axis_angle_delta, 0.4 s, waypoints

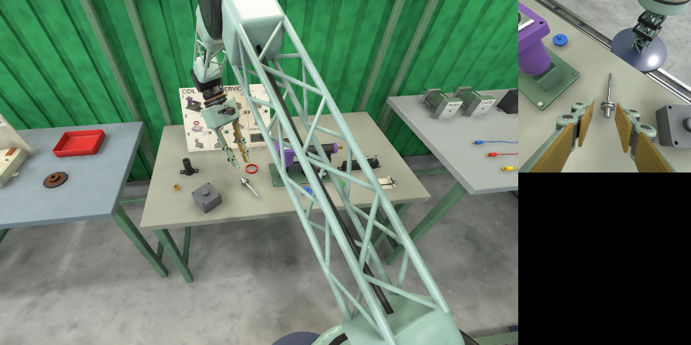R 779 185 120, -44 -29 -85, -53 85 -1, 40. Camera 59 200 815, 67 -9 -73, -13 -99 0

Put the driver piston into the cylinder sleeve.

position: -0.5 0.8 -5.6; rotation: -0.41 0.90 0.17 4.2
